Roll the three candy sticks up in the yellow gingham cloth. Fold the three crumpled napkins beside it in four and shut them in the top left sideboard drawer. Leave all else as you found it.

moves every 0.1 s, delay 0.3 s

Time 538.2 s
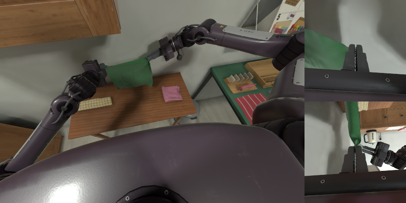C563 R493596362412545486516500401002e602545308 L435598351497540591491409540002e388599228 E488563

R506502474501501495500 L505503473493509494500e491487489
R505502479501501496500e508496491 L503503479494506495500e494491492
R504502483500501497500 L502503483496504496500
R503502487500501497500 L502502486497503497500
R503503488 L502502488497503498500
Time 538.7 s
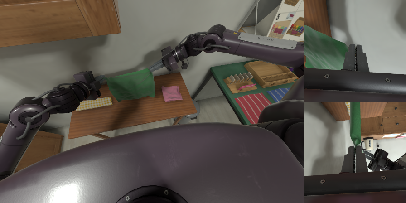C563 R497598343416553489514501401002e612544298 L439600333520551584489416554002e383591215 E488563

R503502492500500498500 L502501491497503498500
R503501494500500497500 L501501493498502498500
L499500497499501498500
hold
L499498499
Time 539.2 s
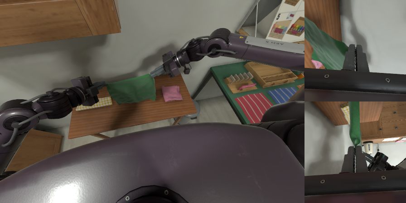C563 R498599337418556489513500401002e614544295 L440602327527555579488421560002e382588211 E488563

R501501501 L499499499
R501505502501501499500 L499504501499500500500
R501509503501501498500 L499509503498500500500
R500514505500500497500 L498514505497500500500
R499519508500500497500 L497517508496499499500
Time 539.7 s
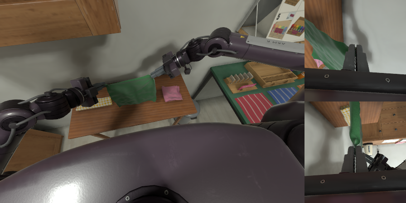C563 R498600337419557490513500401002e614544296 L440602326529556578487421561002e382588211 E488563

R499521512500500496500 L496519511495499500500
R498521515501501496500 L496519514493498500500
R497522519501501495500 L495520518492498500500
R497523523501501495500 L494521522491498501500
R496523525501501495500e479500521 L494521525491498501500
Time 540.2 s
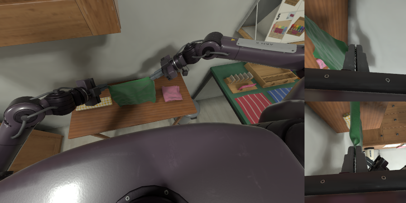C563 R497609341422561490512500401002e609545301 L439611330528562573487427567002e382591219 E488563

R496524525501501495500e476500520 L495521525491497501500
R496524525501502495500 L494522524490496502500
R496524525501502495500 L494522525488496503500
R496524526501502495500 L495522526487497504500
R496525527500502495500 L496522526487496505500e512489550
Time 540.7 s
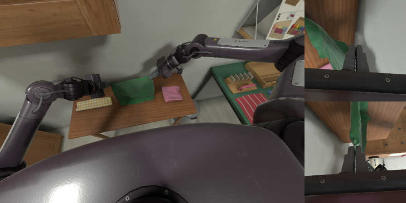C563 R495620352426567492511500401002e601546309 L437622341525573564484438577002e386595234 E488563

R496524526501502495500 L495521524487496505500e508480549
R496522523501502495500 L494519522487496504500e509477546
R496521520501502495500 L495517520489497503500e512479541
R496519519501502495500 L495516519490499502500
R497518518501502495500 L496516517491499501500
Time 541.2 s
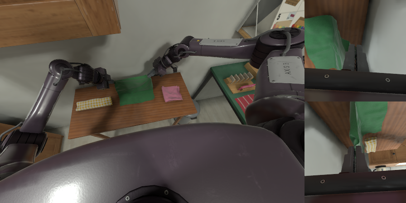C563 R492634366432573494508500400002e587550317 L434635355516587546482457588002e392593258 E488563

R497517516501501495500 L497515516491499502500
R498516515501501495500 L497514514491499502500
R498514512500502495500 L497511511492499501500
R499508506 L498506506495500501500
hold
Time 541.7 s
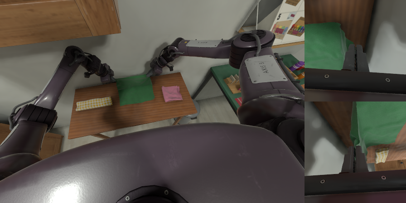C563 R490645376439579497505500400002e574554322 L431645366511595528480475595002e401585276 E488563

hold
hold
hold
hold
hold
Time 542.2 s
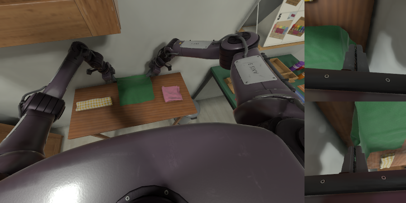C563 R489649380442582498504500400002e568556323 L431649369510598520480482596002e407581283 E488563

R501499499
R501499498 L501499496
R503498494501500499500 L502499491
R504498489501500498500 L503499486501500500500
R504498486500499498500 L504498483502499500500
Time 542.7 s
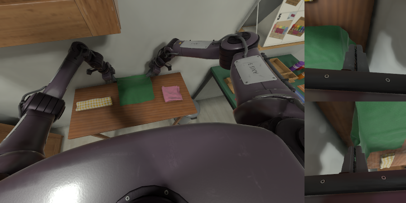C563 R489649380442582498504500400002e568556323 L431649369510597520480482596002e407581283 E488563

R505499483500499497500 L505500481e490505489
R506501480500499497500 L505502478502500501500e486501488
R507505478500499496500 L506504477e484500485
R508507476500498496500 L507507475502500500500e485501484
R509509475500498496500 L507510475503500500500e487505483
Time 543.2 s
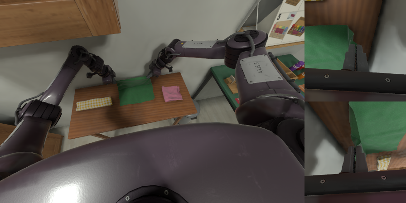C563 R491649374445584498505500400002e574553322 L433649362509597523479480596002e400585276 E488563

R508512475500499496500e504500499 L507512475
R508513476501499496500e503501500 L507514476502500501500
R507515479501499496500e501502499 L507515477503500501500
R507517480500499496500 L506517479503500500500
R506516481500498497500 L505516482503500500500
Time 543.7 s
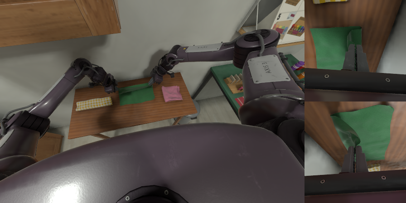C563 R495654361451587497507500400002e579553321 L437654349508596527480475595002e393588265 E488563

R506515483500499497500 L504516483e499511485
R506515486500499497500 L504515486502500501500
R505515489500499497500 L503515488
R503513491 L502513491
R502512493 L501512493501500500500
